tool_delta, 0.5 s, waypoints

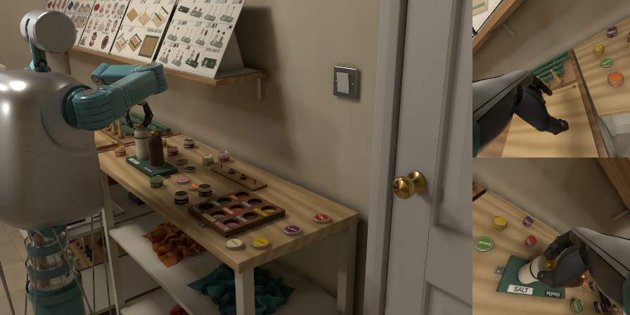R -390 497 1797, 0 100 0, 97 0 25, 35, tips 16 19 124, 25 68 125, 8 71 126. L -676 482 1960, 8 100 -5, -54 0 -84, 43, tips 15 -7 125, 15 -86 125, 6 -44 74. Base. Camera 656, -1 34 94, 100 4 0

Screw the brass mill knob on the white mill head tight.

R500500500500500420499t499503500i499504501m499501500 L500500500500500500501t500500500i500500500m500500500 B500500500
